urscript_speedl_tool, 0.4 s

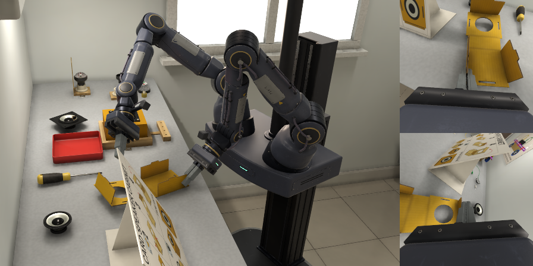R -206 701 1171, 1 47 -88, -55 -73 -40, 0. L -10 829 1230, -63 63 -45, -58 0 82, 2. Base. Camera 854, 2 47 88, 100 -5 0

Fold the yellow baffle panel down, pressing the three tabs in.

speedl(in_tool([-0.084, 0.054, 0.016, 0.48, 0.03, 0.50]), a=5) # right
rq_move(254) # right
speedl(in_tool([0.000, 0.000, 0.000, 0.00, 0.00, 0.00]), a=5) # left
rq_move(255) # left
set_base([0.000, 0.000, 0.000])
